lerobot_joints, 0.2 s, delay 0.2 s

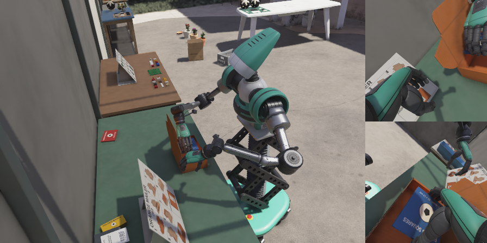R joints 48 27 -44 101 74 -82 -41, 445 -6 107, 0 2 -100, -3 100 2, 96, tips 16 -17 120, 21 114 118, 4 112 123, -13 112 119, -28 105 102. L joints 10 62 -3 121 65 -55 3, 493 261 162, 19 -12 -97, -86 45 -22, 47, tips 15 -16 125, 21 -78 126, 4 -78 126, -13 -78 121, -28 -80 109. Torso joints 253. Base. Camera 721 1332 1122, -16 -83 -53, -97 24 -8
{"right_j1.pos": 47.8, "right_j2.pos": 26.5, "right_j3.pos": -44.3, "right_j4.pos": 100.7, "right_j5.pos": 73.7, "right_j6.pos": -82.0, "right_j7.pos": -40.6, "right_grip.pos": 100, "right_thumb_x.pos": 16.0, "right_thumb_y.pos": -17.3, "right_thumb_z.pos": 120.0, "right_index_x.pos": 21.2, "right_index_y.pos": 114.5, "right_index_z.pos": 117.7, "right_middle_x.pos": 3.5, "right_middle_y.pos": 112.5, "right_middle_z.pos": 122.7, "right_ring_x.pos": -13.1, "right_ring_y.pos": 112.1, "right_ring_z.pos": 118.9, "right_little_x.pos": -27.6, "right_little_y.pos": 105.2, "right_little_z.pos": 101.6, "left_j1.pos": 10.2, "left_j2.pos": 62.3, "left_j3.pos": -2.9, "left_j4.pos": 121.3, "left_j5.pos": 65.1, "left_j6.pos": -55.1, "left_j7.pos": 2.6, "left_grip.pos": 48, "left_thumb_x.pos": 14.7, "left_thumb_y.pos": -16.1, "left_thumb_z.pos": 124.5, "left_index_x.pos": 21.2, "left_index_y.pos": -77.6, "left_index_z.pos": 125.6, "left_middle_x.pos": 3.9, "left_middle_y.pos": -77.7, "left_middle_z.pos": 125.8, "left_ring_x.pos": -12.5, "left_ring_y.pos": -78.2, "left_ring_z.pos": 121.4, "left_little_x.pos": -27.9, "left_little_y.pos": -80.3, "left_little_z.pos": 109.0, "t1.pos": 252.9, "forward.pos": 0.0, "left.pos": 0.0, "turn_left.pos": 0.0}

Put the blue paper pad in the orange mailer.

{"right_j1.pos": 47.2, "right_j2.pos": 27.0, "right_j3.pos": -44.1, "right_j4.pos": 100.8, "right_j5.pos": 73.9, "right_j6.pos": -81.6, "right_j7.pos": -41.2, "right_grip.pos": 100, "right_thumb_x.pos": 13.1, "right_thumb_y.pos": -8.8, "right_thumb_z.pos": 122.1, "right_index_x.pos": 21.2, "right_index_y.pos": 112.7, "right_index_z.pos": 118.7, "right_middle_x.pos": 4.1, "right_middle_y.pos": 101.7, "right_middle_z.pos": 124.6, "right_ring_x.pos": -12.6, "right_ring_y.pos": 107.0, "right_ring_z.pos": 120.6, "right_little_x.pos": -27.9, "right_little_y.pos": 107.3, "right_little_z.pos": 100.0, "left_j1.pos": 10.2, "left_j2.pos": 62.3, "left_j3.pos": -2.8, "left_j4.pos": 121.4, "left_j5.pos": 65.1, "left_j6.pos": -55.1, "left_j7.pos": 2.7, "left_grip.pos": 48, "left_thumb_x.pos": 14.8, "left_thumb_y.pos": -16.1, "left_thumb_z.pos": 124.6, "left_index_x.pos": 21.2, "left_index_y.pos": -78.3, "left_index_z.pos": 125.3, "left_middle_x.pos": 3.9, "left_middle_y.pos": -77.7, "left_middle_z.pos": 125.9, "left_ring_x.pos": -12.5, "left_ring_y.pos": -78.2, "left_ring_z.pos": 121.3, "left_little_x.pos": -27.9, "left_little_y.pos": -80.3, "left_little_z.pos": 109.0, "t1.pos": 252.9, "forward.pos": -0.1, "left.pos": 0.0, "turn_left.pos": 0.0}
